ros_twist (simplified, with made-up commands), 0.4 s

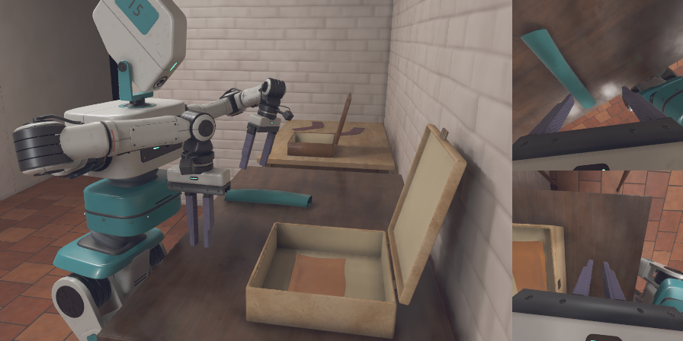R 380 -220 977, 0 0 -100, -100 -9 0, 22. L 272 341 1001, -23 -11 -97, -18 -97 15, 112. Base. Camera 858 -1064 1416, -37 89 -28, 92 38 0

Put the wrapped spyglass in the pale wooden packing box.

right_twist: {linear: {x: 0.000, y: 0.000, z: 0.000}, angular: {x: 0.00, y: 0.00, z: 0.00}}
right_gripper: {position: 0.022}
left_twist: {linear: {x: 0.078, y: 0.156, z: -0.127}, angular: {x: 0.26, y: 0.37, z: 0.55}}
left_gripper: {position: 0.112}
cmd_vel: {linear: {x: 0.000, y: 0.000}, angular: {z: 0.000}}
